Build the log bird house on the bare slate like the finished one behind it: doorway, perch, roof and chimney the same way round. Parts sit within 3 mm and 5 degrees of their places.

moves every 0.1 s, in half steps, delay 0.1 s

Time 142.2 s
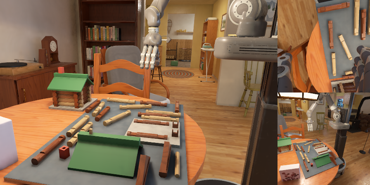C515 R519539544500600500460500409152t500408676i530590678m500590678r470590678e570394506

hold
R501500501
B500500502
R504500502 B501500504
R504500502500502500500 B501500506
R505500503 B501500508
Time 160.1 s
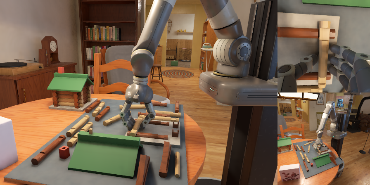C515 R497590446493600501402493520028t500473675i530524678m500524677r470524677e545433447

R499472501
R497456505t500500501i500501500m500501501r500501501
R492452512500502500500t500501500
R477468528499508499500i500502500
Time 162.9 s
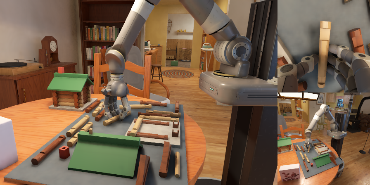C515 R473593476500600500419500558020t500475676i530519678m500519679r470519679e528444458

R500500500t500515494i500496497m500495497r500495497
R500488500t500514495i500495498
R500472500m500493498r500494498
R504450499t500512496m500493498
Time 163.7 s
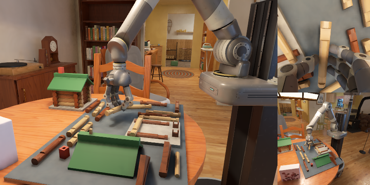C515 R478580473499600500418499557018t500478675i530520677m500519678r470519678e538436456

R582502441501480499500
R592510435500474497500
R596510434499472499500
R597510435499470499500
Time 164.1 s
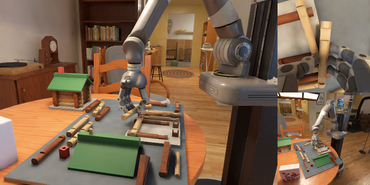C515 R496580460499600500410499543018t500478675i530520677m500519678r470519678e549429453

R596510434500470497500
R587508439500476497500
R576508447500482500500
R556510461499488499500
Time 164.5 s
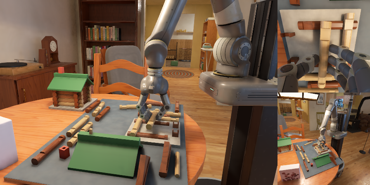C515 R516582446500600501403500524018t500478675i530520677m500519678r470519678e559425450

R537512475499494499500
R516512488
R507512496
hold
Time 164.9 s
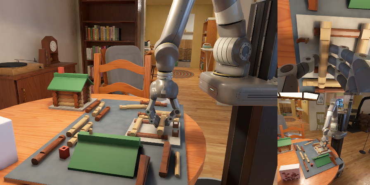C515 R523584441499600500402499520018t500478675i530520677m500519678r470519678e562424447

hold
hold
hold
R499506499500498500500
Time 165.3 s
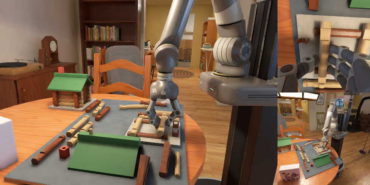C515 R524585441500600500402500520018t500478675i530520677m500519678r470519678e560425447

R499512496500496503500
R499516499
R501518501
R500514500
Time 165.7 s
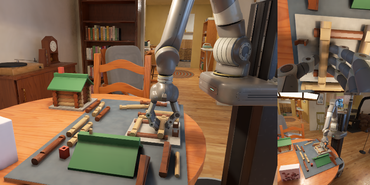C515 R524588441499600500402499518018t500478675i530520677m500519678r470519678e558426446

R499508499t500509497i500496499m500494498r500495498
Rt500503499i500498499m500498499r500498499
Rt500499500i500501500m500501500r500501500
Rt500498500i500502500m500502500r500502500
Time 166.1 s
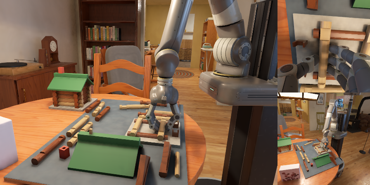C515 R523590441499600500402499518019t500477675i530520677m500520678r470519678e555427446

Rt500497500i500504500m500504500r500504500
hold
Ri500502500
Ri500501500m500503500r500503500
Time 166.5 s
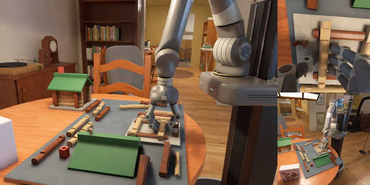C515 R523590441499600500402499518026t500474675i530524678m500523678r470523678e555427446

Rt500499500i500501500
Rt500499500
hold
Rt500499500
hold
R500498500
R500488500
R500474500
R497458500i500501500
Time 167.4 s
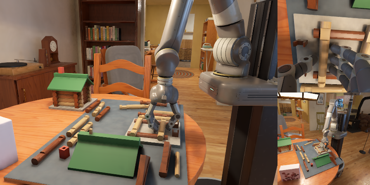C515 R523589441499600500402499518030t500473675i530525678m500526678r470525678e557426446

R490450498
R469462490
R446482481
R417496472
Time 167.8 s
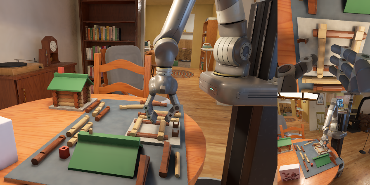C515 R520579440498600500402498518030t500473675i530526678m500526678r470525678e566422449

R399500467
R390500464
R389500462500502500500
R389500462
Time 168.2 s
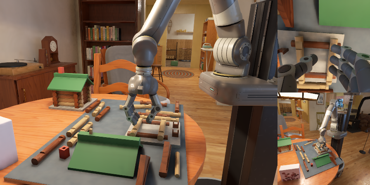C515 R499579433499600500402499518030t500473675i530526678m500526678r470525678e554428443

R387500463
R387500463
R386500462499502501500
R386498462
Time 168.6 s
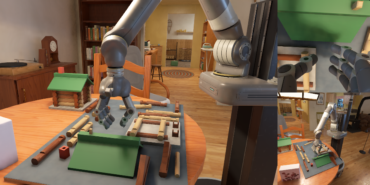C515 R474579424500600501402500519030t500473675i530526678m500526678r470525678e541438437

R386498462
R389500462
R390500464
R394500465499500501500
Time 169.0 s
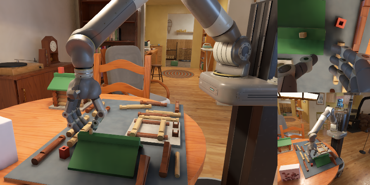C515 R449579415500600500402500520030t500473675i530526678m500526678r470525678e527452433

R403500469
R413504471
R421508474500502503500
R443520481
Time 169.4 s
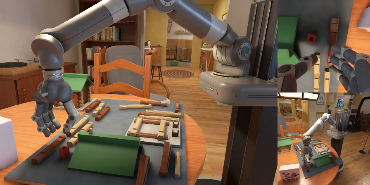C515 R427579408501600500402501520030t500473675i530526678m500526678r470525678e515471430

R468532488
R486528496
R494518500
R497510500
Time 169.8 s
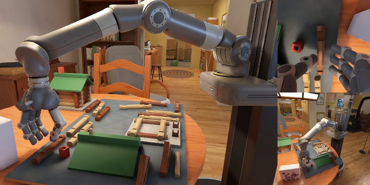C515 R419585405501600501402500521030t500473675i530526678m500526678r470525678e509485429

R500504500
hold
hold
R501500499
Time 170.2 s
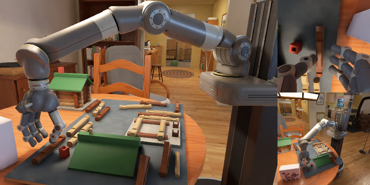C515 R418586405500600500402500521030t500473675i530526678m500526678r470525678e509486429

R509508498500498500500
R516516497
R514524498
R507530499
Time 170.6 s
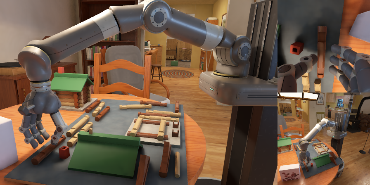C515 R420588405500600500402500520030t500473675i530526678m500526678r470525678e510484429

R503526500
R500514500t500503500i500497500m500496500r500496500
R500506500t500504500i500491500m500495500
Ri500496500m500495500r500496500
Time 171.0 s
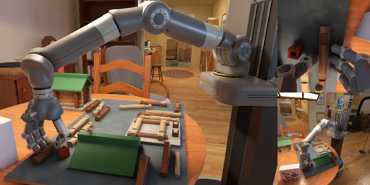C515 R421593405500600500402500520029t500473675i530525678m500525678r470525678e509486428

Rt500504500i500496500m500495500r500496500
Rt500501500i500496500m500495500r500496500
Rt500499500r500495500
Rt500503499i500500499m500499499r500500499
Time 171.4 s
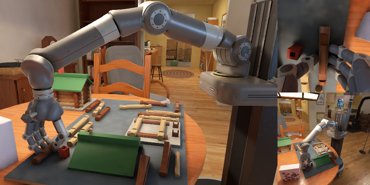C515 R421594405500600500402500520021t500476676i530520678m500520678r470521678e509486428

R500498500t500509497i500499499m500498498r500498499
R500486500t500515495i500497498m500496498r500497498
R501468501i500495498m500494498r500495498
R504438502i500494498m500493498r500494498
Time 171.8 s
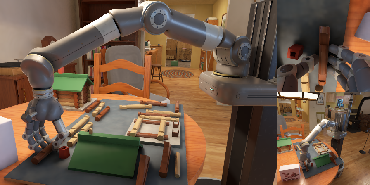C515 R421592405500600500402500520019t500477675i530520678m500520678r470520678e509485428

R507412502
R522396507
R542394514499496499500
R565416522500482500500
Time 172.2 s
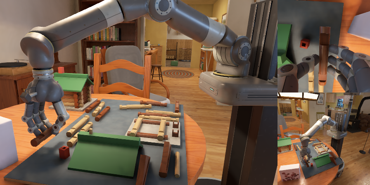C515 R423575405499600500402499520018t500478675i530520677m500520678r470520678e514473429

R586446528501466499500
R596478530500448497500
R599500533500432497500e556426530
R596514533501422499500
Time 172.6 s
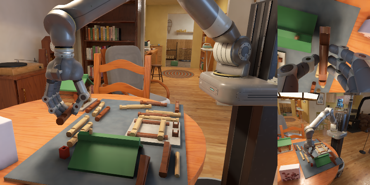C515 R441562411499600499400499495018t500478675i530520677m500520678r470520678e528450435

R589520525501420499500
R585522526501422499500
R582522529501424499500
R587522529501422499500
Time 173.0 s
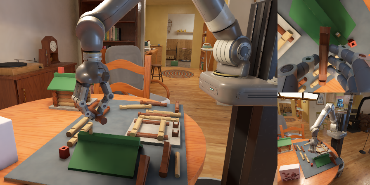C515 R461566418499600500421499438018t500478675i530520677m500520678r470520678e538438443

R592524528500424497500
R587524529500438497500
R579524526501452499500
R558528518501470499500
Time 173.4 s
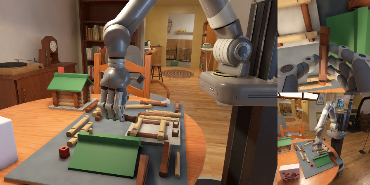C515 R481571424500600500466499406018t500478675i530520677m500520678r470520678e545432450

R535532509501486499500
R512526505
R504516502
R501508501
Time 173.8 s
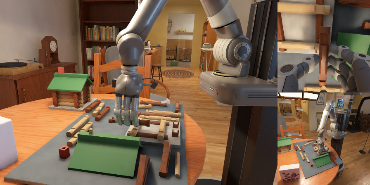C515 R490578427500600500481500402018t500478675i530520677m500520678r470520678e546431451

hold
hold
hold
B499500500
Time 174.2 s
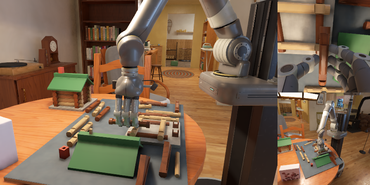C515 R490579427500600501480501402018t500478675i530520677m500520678r470520678e546431451

B490500500
B475500500
B464500500
R506496500499500501500 B462500500
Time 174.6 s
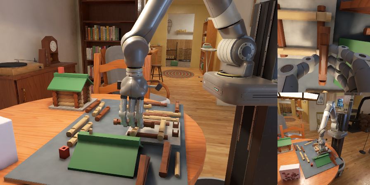C515 R497579427500600501480501402018t500478675i530520677m500520678r470520678e550432451

B470500500
B486500500
hold
hold
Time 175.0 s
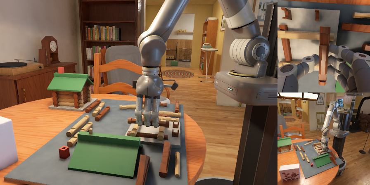C515 R508578428499600500480500402018t500478675i530520677m500520678r470520678e563431452

hold
hold
hold
hold
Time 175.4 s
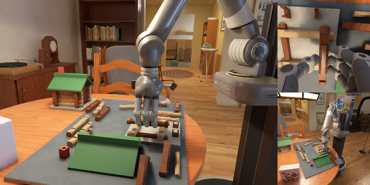C515 R507579428500600500480500402018t500478675i530520677m500520678r470520678e563431452

R500512500
R500524500501500499500
R500532500
R501530499501502499500
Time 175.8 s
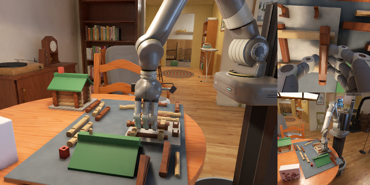C515 R507582428501600501480501402018t500478675i530520677m500520678r470520678e561433452

R501522499
R500516500t500509498i500495499m500495499r500495499
Rt500503499i500498499m500498499r500498499
R500502500t500499500i500501500m500501500r500501500
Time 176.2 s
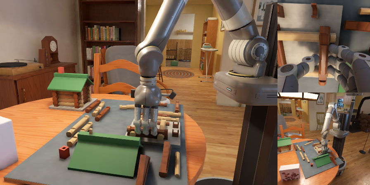C515 R508587428501600501480501402019t500478675i530520678m500520678r470520678e557436450

R500502500t500498500i500502500m500502500r500502500
Rt500497500i500504500m500504500r500504500
Rm500503500
hold
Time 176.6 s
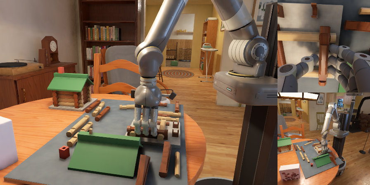C515 R508587428501600501479501402024t500475676i530522678m500522678r470523678e557436450

R500498500t500498500i500502500m500502500
R500488500m500502500r500501500
R500474500
R501458504t500499500i500501500
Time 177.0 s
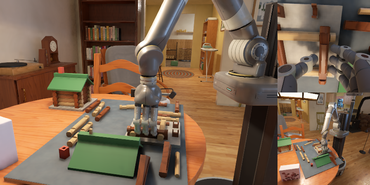C515 R508586428501600501479501402028t500473676i530524678m500525678r470524678e557435450

R505450512r500501500
R515464526500506500500
R525486547500514500500
R537500572500524500500
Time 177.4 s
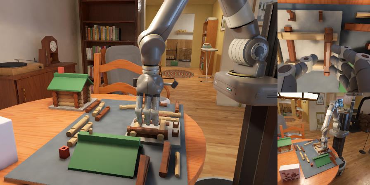C515 R510577432501600501476501403029t500473676i530525678m500525678r470525678e565430453

R547504589500534500500
R552506598500546500500
R555508604500556500500
R554508607501562499500
